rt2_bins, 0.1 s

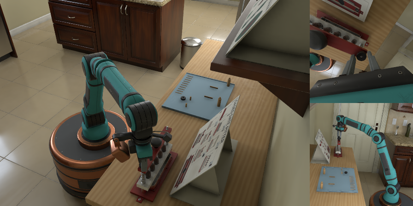R 822 -321 181, 0 0 -100, 82 -58 -1, 35. Base. Camera 1278 -783 948, -52 60 -61, 75 66 1

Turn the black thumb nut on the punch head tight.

0 128 128 128 128 127 170 173 128 128 128
